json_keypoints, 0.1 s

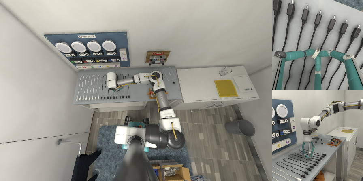R 460 255 25, 0 0 -100, 5 100 0, 5, tips 0 -14 199, 4 4 199, -6 4 198. Base. Camera 106 11 1045, 34 3 -94, 10 -99 0
{"arm": {"points": [460.6, 254.4, 145.1, 459.4, 242.1, 25.1, 460.6, 267.1, 25.1], "thumb": [0.0, -14.2, 198.9], "index": [3.9, 4.0, 198.6], "middle": [-5.6, 4.0, 197.9]}, "base": [0.0, 0.0, 0.000]}

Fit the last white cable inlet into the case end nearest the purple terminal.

{"arm": {"points": [461.5, 243.3, 168.2, 460.4, 233.5, 48.2, 461.4, 253.5, 48.3], "thumb": [0.0, -4.6, 196.0], "index": [-4.0, -3.9, 194.6], "middle": [0.4, -2.0, 195.9]}}
